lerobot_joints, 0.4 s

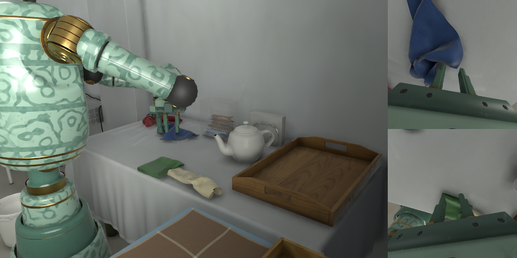R joints 57 40 -67 107 100 -115 63, 433 -184 121, -1 1 -100, 56 -83 -1, 31. L joints 66 -5 -71 40 83 -95 -9, 556 16 50, 1 0 -100, -99 -17 -1, 31. Torso joints 347. Base. Camera -338 -1048 495, 68 66 -31, 68 -73 -5
{"right_j1.pos": 57.2, "right_j2.pos": 39.9, "right_j3.pos": -67.0, "right_j4.pos": 106.7, "right_j5.pos": 99.6, "right_j6.pos": -115.0, "right_j7.pos": 63.5, "right_grip.pos": 28, "left_j1.pos": 66.0, "left_j2.pos": -4.7, "left_j3.pos": -71.0, "left_j4.pos": 39.8, "left_j5.pos": 82.8, "left_j6.pos": -94.6, "left_j7.pos": -9.1, "left_grip.pos": 28, "t1.pos": 346.6, "forward.pos": 0.0, "left.pos": 0.0, "turn_left.pos": 0.0}

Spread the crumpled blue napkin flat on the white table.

{"right_j1.pos": 57.1, "right_j2.pos": 40.0, "right_j3.pos": -66.9, "right_j4.pos": 106.8, "right_j5.pos": 99.4, "right_j6.pos": -114.9, "right_j7.pos": 63.3, "right_grip.pos": 28, "left_j1.pos": 65.9, "left_j2.pos": -5.3, "left_j3.pos": -71.1, "left_j4.pos": 38.3, "left_j5.pos": 82.2, "left_j6.pos": -93.5, "left_j7.pos": -11.2, "left_grip.pos": 28, "t1.pos": 346.6, "forward.pos": 0.0, "left.pos": 0.1, "turn_left.pos": 0.0}
